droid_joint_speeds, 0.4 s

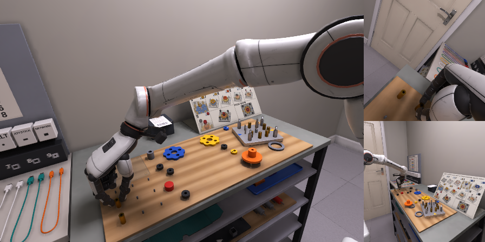R joints -17 28 83 24 66 -102, 637 321 841, 1 3 -100, 17 98 3, 0, tips 21 52 177, 23 82 178, 9 61 101, -14 57 90, -30 56 81. Torso joints 332. Base. Camera 187 414 1257, 71 -56 -42, -65 -76 -8

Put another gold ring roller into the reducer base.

[0.07, -0.14, -0.01, -0.10, 0.12, 0.09, 1.00, 0.000, 0.000, 0.000, 0.002, -0.004, -0.002, 0.000, 0.002, -0.016, 0.000, 0.002, -0.013, -0.002, 0.003, -0.010, 0.000, 0.000, 0.000, 0.000]
